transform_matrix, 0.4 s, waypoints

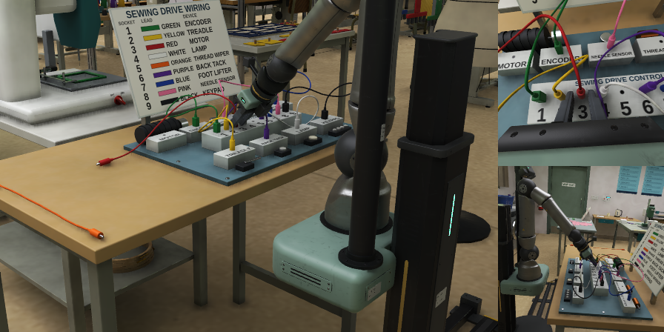R 460 -52 73, 66 1 -76, 0 -100 -1, 24. Base. Camera -645 1133 539, 63 -70 -34, -74 -67 1
matrix: 0.755 -0.002 0.655 0.460 -0.010 -1.000 0.009 -0.052 0.655 -0.014 -0.755 0.073; gripper: 0.024
base: 0.000 0.000 0.000

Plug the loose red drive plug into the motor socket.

matrix: 0.771 -0.020 0.637 0.460 -0.025 -1.000 0.000 -0.052 0.637 -0.016 -0.771 0.113
